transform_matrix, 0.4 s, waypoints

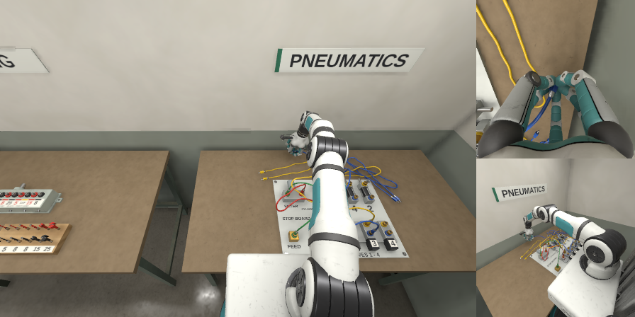R 787 -131 73, 7 10 -99, 63 -77 -4, 8, tips 0 -10 145, 10 -3 142, 6 9 145, -8 13 144, -14 -6 144. Base. Camera 21 186 933, 64 0 -77, 0 -100 0
matrix: 0.771 0.633 0.065 0.787 0.626 -0.773 0.102 -0.131 0.115 -0.038 -0.993 0.073; gripper: 0.008; thumb: 0.000 -0.010 0.145; index: 0.010 -0.003 0.142; middle: 0.006 0.009 0.145; ring: -0.008 0.013 0.144; little: -0.014 -0.006 0.144
base: 0.000 0.000 0.000

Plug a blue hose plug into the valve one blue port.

matrix: 0.774 0.630 0.067 0.788 0.623 -0.776 0.097 -0.131 0.113 -0.034 -0.993 0.073; gripper: 0.016; thumb: -0.001 0.010 0.131; index: -0.010 0.003 0.127; middle: -0.010 -0.015 0.122; ring: 0.004 -0.013 0.124; little: 0.010 0.008 0.124
